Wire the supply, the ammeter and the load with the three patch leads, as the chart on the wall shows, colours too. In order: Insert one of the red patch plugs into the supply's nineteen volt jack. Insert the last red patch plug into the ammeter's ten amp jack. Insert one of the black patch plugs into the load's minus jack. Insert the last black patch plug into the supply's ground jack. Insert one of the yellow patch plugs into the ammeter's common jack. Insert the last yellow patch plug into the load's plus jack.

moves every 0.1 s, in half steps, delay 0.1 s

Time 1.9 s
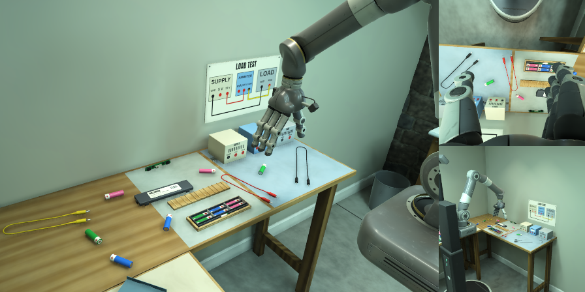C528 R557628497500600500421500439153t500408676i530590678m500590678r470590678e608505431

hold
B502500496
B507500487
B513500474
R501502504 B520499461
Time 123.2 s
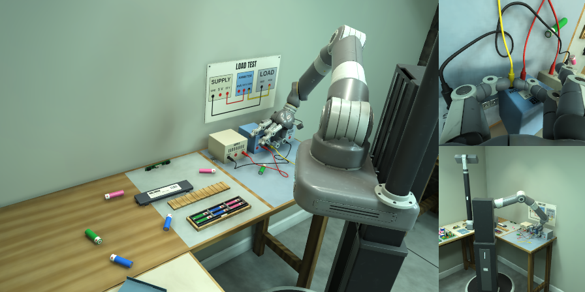C528 R567687596458585468432447449004t500485659i530595676m500511660r470611667e610561548

R491500511
hold
hold
R493500511500498498500
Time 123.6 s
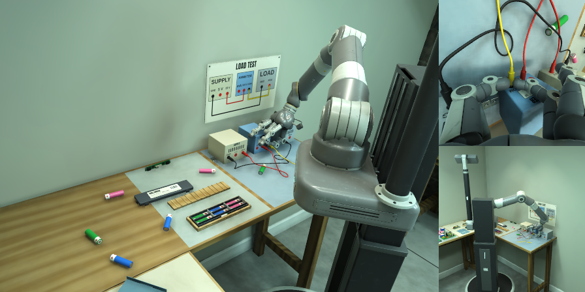C528 R567687597457585469432447449004t500485659i530595676m500511660r470611667e610561548

hold
hold
hold
hold
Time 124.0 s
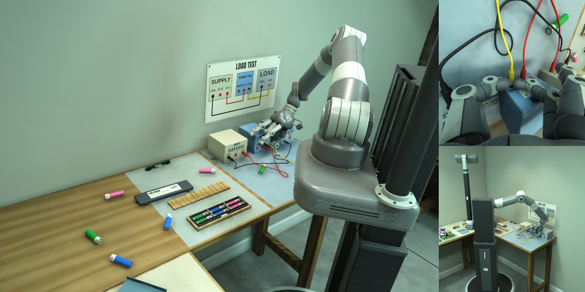C528 R566687597457585470432447450004t500485659i530595676m500511660r470611667e610560548

hold
hold
hold
R497500505t500522484i500499501m500468475r500492505
R500500500t500516489m500476484r500494504
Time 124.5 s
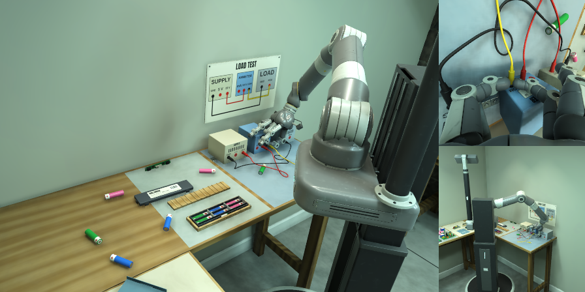C528 R566687597457585470431447450004t500485659i530595676m500512660r470611667e610560548

R500500500t500506497i500499500m500491496r500498501
Rt500499500i500500499m500501500r500501500
Rt500498500i500501499m500502500r500499500
R498500500t500496500m500504500r500499501
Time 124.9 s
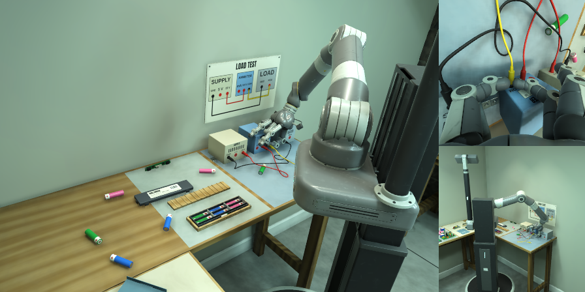C528 R567687597457585469432447450004t500484659i530593677m500511661r470612666e610560547

Rt500495500m500505500r500499501
Rt500496499i500515493r500505497
Ri500520489r500507495
R500500500t500498499i500517490r500510492
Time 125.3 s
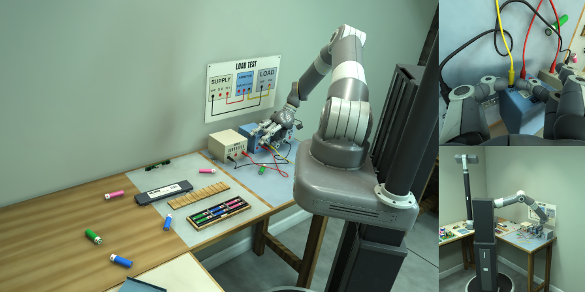C528 R567687597458585469431448450011t500481659i530595676m500515661r470613666e610560547

R508500487i500516489
R515502476t500499499i500512491
R520502471i500509493r500502498
R520502473i500504496
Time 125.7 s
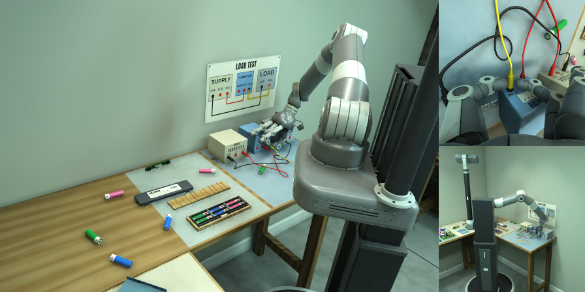C528 R568687594458585469432448449014t500480658i530620661m500517661r470623658e611558546

R514502482t500501500r500501499
Ri500503497
Ri500503497
Rt500504501i500504496m500495500
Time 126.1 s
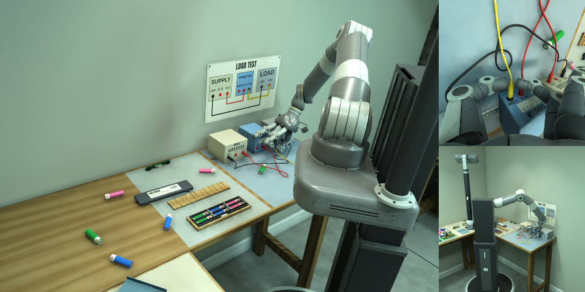C528 R571687590458585469432448449014t500480657i530621661m500517661r470624657e613556545

Rt500505500m500494499
hold
Rt500504500m500494499
Rt500503500m500495500
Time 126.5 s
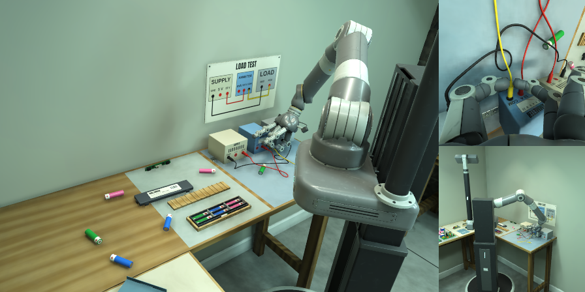C528 R571687590458585469432448449006t500484658i530620661m500513660r470625657e613556545

Rt500504500
Rt500504500
R498500502t500500499m500499499
R497500505t500500499i500502498m500497498r500496504
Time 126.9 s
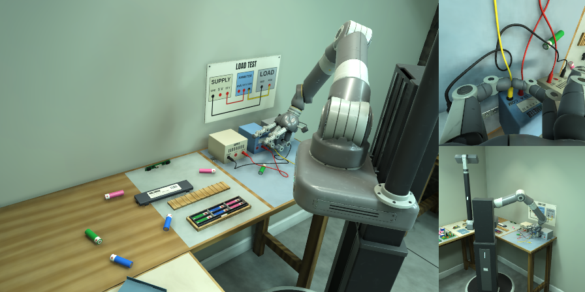C528 R571687590458585468432448449000t500487658i530620661m500509661r470625657e613556545

R495498507t500500498i500499500r500494505
R493498507t500502499i500499501m500496498r500493506
R491498509i500499500r500495504
R488498514i500501499r500494504
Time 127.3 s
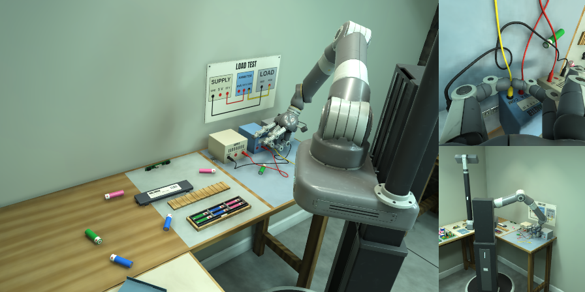C528 R570687591458585468432448449000t500486658i530616664m500508660r470620661e612557546

R486498516
R484496516i500496503r500495503
R480494519r500496503
R482496519
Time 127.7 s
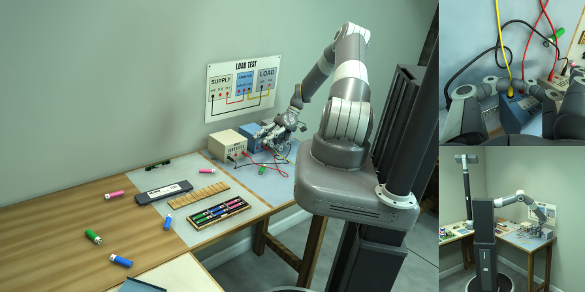C528 R570687592459585468432448449000t500486658i530616664m500508660r470613666e612558546

hold
hold
hold
R491498509
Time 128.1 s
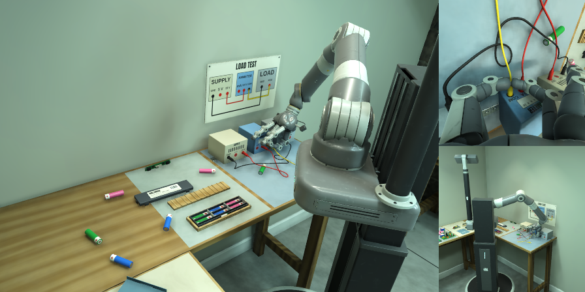C528 R570687592459585468431448449000t500486658i530613667m500508660r470613666e611558546

R498500502t500502499m500497499r500498501
R498500500t500501500m500499500r500499500
R498500500t500499500m500501500r500501500
Rt500498500m500503500r500501500
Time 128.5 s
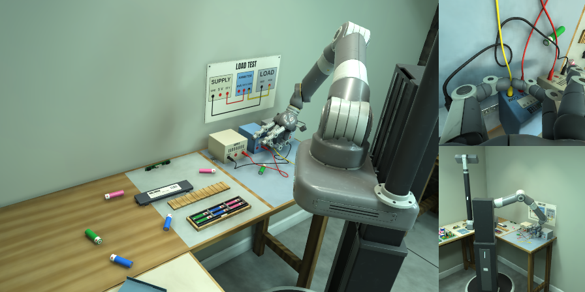C528 R570687592458585468432448449000t500485659i530613667m500508661r470612667e612557546

Rt500496500m500504500
Rt500494500m500505500
Rt500493500i500506496m500507500r500502498
Rt500494500i500509493r500504497
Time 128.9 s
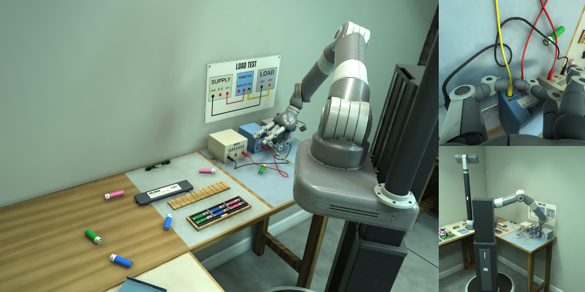C528 R569687592458585469432448449007t500482658i530613667m500512661r470613666e612557546

Rt500499500i500509492m500503500r500506495
Rt500502500i500507494r500510492
hold
Ri500503497
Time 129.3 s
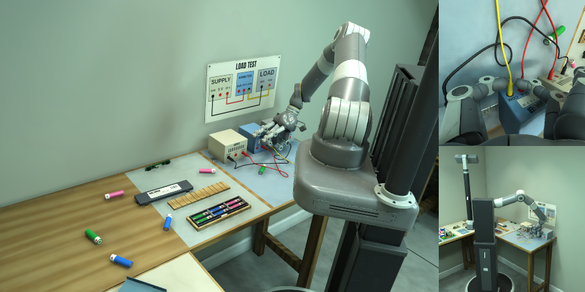C528 R569687592458585469432448449014t500480658i530623659m500516661r470621660e612558546

Ri500501499
hold
hold
R512484500500502500500
R524468501502506498500t500499500m500501500
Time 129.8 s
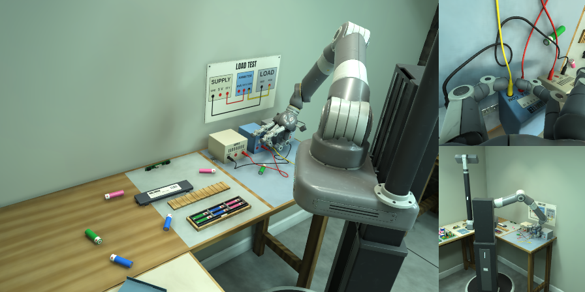C528 R569687592458585469432448449012t500481658i530625657m500516661r470624657e612558546

R531460494503516495500
R534462485505526493500
R541468478505536489500
R545478474506542487500
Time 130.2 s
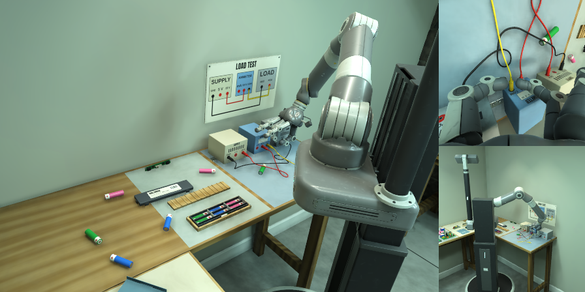C528 R575680591458587474426450454014t500480658i530625657m500517661r470624657e615548540

R547488473506546485500
R545494474504546485500
R545498476502546484500
R543498474502546484500
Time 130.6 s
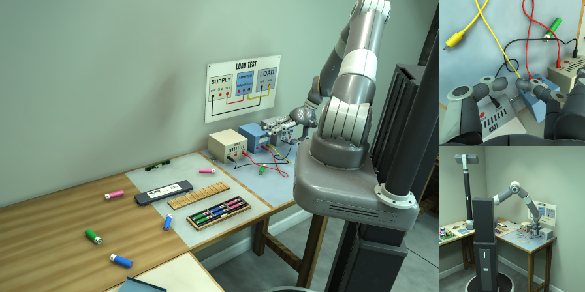C528 R586676585463592493409462484014t500480658i530624657m500517661r470624657e616534530

R543498474500544484500
R545500476498544484500
R545500476498546484500
R543500476496546484500
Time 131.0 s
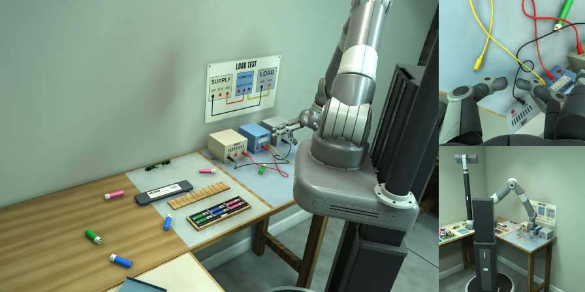C528 R596676580474596505405474518014t500480658i530624657m500517661r470624657e612526524

R541504476494544485500
R539508478494540485500
R532510483494534489500
R523506489495524493500
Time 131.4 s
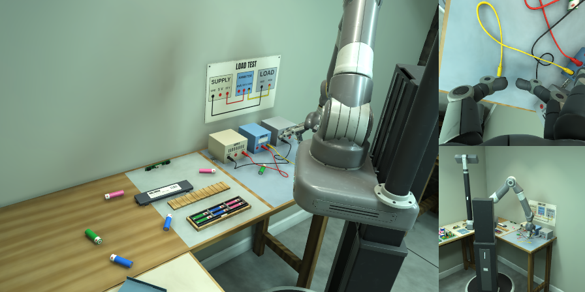C528 R606677575487599508415485551014t500480658i530624657m500517661r470624657e604523522

R511504492495512495500
hold
hold
R500500500
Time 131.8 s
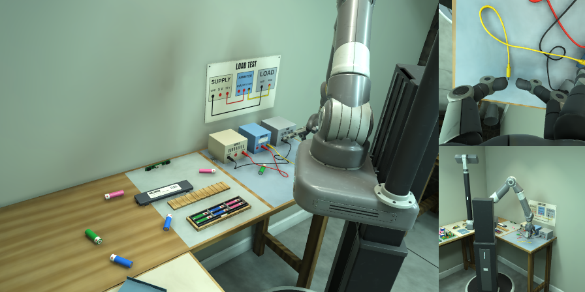C528 R609678573492599506421490561014t500480658i530624657m500517661r470624657e600523524

hold
hold
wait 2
R500518500
R502536500
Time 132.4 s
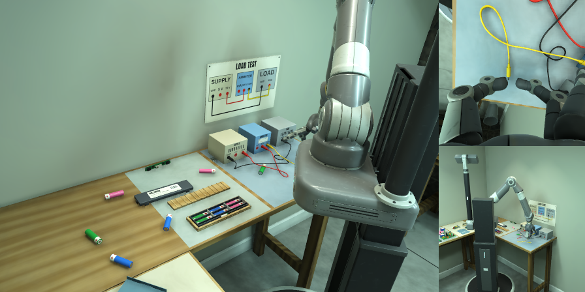C528 R609678573492599506421490560014t500480658i530624657m500517661r470624657e600523524

R502548500
R502550502
R502546500
R500536500
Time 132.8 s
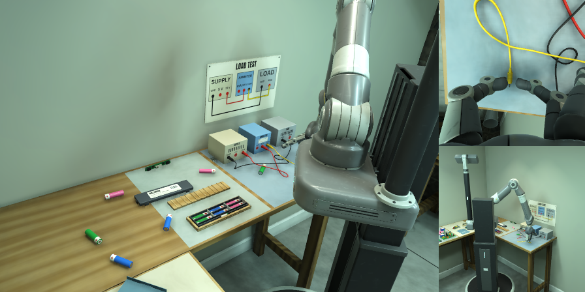C528 R610688573492600506421490560014t500480658i530624657m500517661r470624657e603529530

R500520500
hold
hold
Rt500505500m500495500
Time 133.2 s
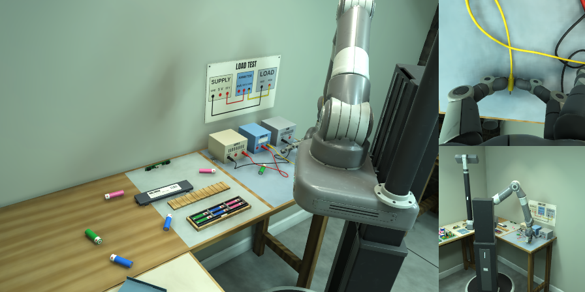C528 R610693573492600506421490560014t500480658i530624657m500517661r470625657e605533533

Rt500506500m500494500
hold
Rt500505499m500494499
Rt500500499m500497498
